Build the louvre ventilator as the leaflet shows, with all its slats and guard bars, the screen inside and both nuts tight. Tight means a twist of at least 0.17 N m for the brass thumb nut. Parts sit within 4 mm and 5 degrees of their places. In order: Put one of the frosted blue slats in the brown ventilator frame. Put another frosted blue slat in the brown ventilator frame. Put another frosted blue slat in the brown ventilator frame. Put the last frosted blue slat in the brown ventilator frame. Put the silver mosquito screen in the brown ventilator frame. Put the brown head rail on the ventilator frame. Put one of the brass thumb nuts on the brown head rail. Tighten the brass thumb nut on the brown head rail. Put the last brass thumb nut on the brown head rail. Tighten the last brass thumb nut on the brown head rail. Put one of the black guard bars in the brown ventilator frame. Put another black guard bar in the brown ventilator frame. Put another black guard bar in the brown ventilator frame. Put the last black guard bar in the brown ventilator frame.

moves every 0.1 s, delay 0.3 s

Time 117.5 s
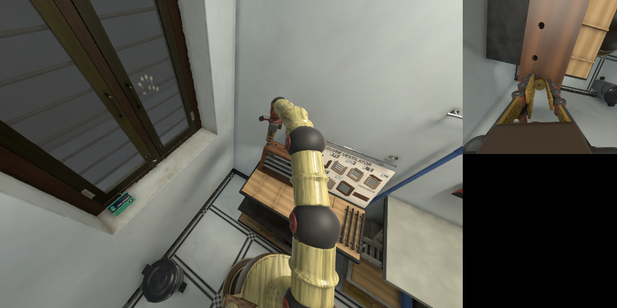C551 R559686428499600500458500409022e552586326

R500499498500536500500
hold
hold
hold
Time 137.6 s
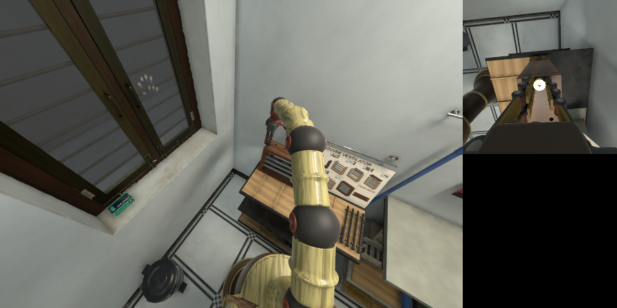C551 R559686427499600501569500573023e552585325

R499498497500562501500
R499498497500561501500
R499498498500561501500
R499498498499562501500
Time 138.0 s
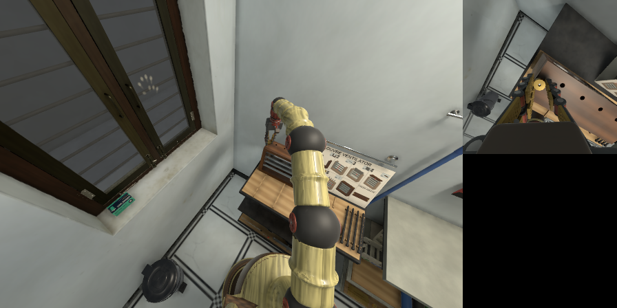C551 R559686427499600500600501491023e552585326

R499498498499562501500
R499498498500562501500
R499498498500562501500
R499498499500561501500
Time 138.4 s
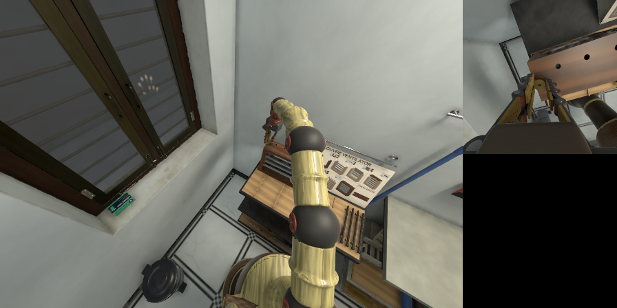C551 R559687427499600500555500417023e552585326

R500498499500561500500
R500498499500562500500
R500498499500562500500
R500498498500562501500
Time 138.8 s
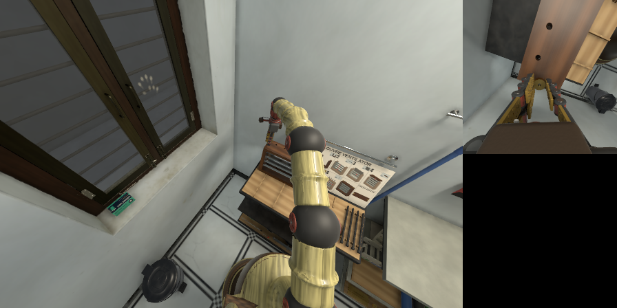C551 R559687427499600500470500405023e552586326

R500498498500558501500
R500498498500537500500
R500498498500514500500
hold
